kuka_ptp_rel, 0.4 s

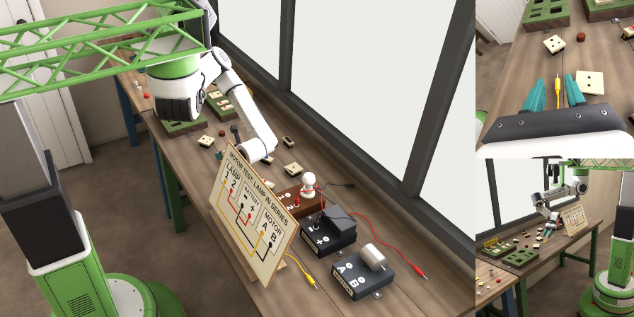R joints -55 82 139 121 -51 -110 1, 539 206 57, -10 81 -57, 99 12 -1, 40. Torso joints 474. Base. Camera 57 -937 1060, 33 70 -64, 89 -45 -3

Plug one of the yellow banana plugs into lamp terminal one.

PTP_REL {A1 -0.90, A2 -2.22, A3 2.56, A4 -4.99, A5 2.75, A6 3.26, A7 1.34}
GRIP(25.4)
